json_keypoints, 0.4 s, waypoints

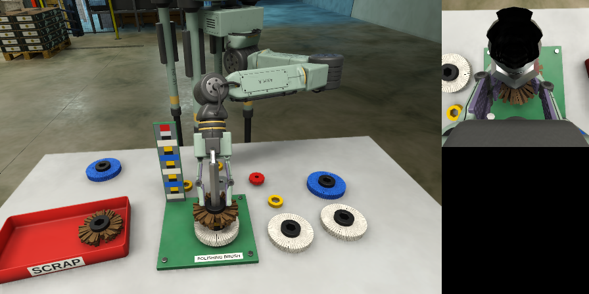R 654 -425 126, 45 -30 -84, -55 -84 0, 47. Base. Camera 1049 -675 563, -69 47 -54, 58 82 -3
{"arm": {"points": [599.5, -389.2, 226.8, 672.3, -396.9, 126.0, 635.8, -452.9, 126.1]}, "base": [0.0, 0.0, 0.000]}

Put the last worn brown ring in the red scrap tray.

{"arm": {"points": [599.1, -388.4, 385.7, 669.5, -399.8, 285.1, 638.1, -448.2, 285.0]}, "base": [-0.1, 0.1, 0.000]}
